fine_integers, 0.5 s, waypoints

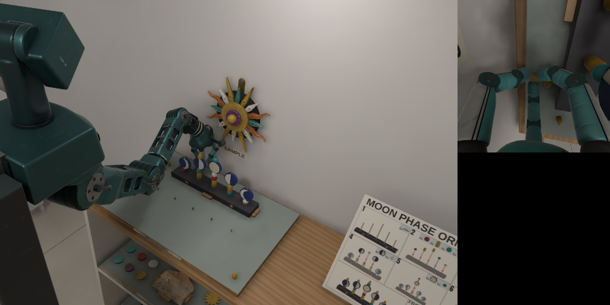R 695 54 67, 15 -10 -98, -84 51 -19, 10, tips 0 -14 151, 12 7 151, -11 6 151. Base. Camera -302 -552 952, 72 37 -58, 50 -86 8
69531,5406,6660,-14956,26538,-2544,1004,0,-1369,15119,1185,684,15136,-1090,630,15123,0,0,0

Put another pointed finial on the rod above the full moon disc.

68223,13445,8996,-12345,27984,-2448,0,0,-495,14701,-28,34,14421,122,-20,14407,-4,0,-3
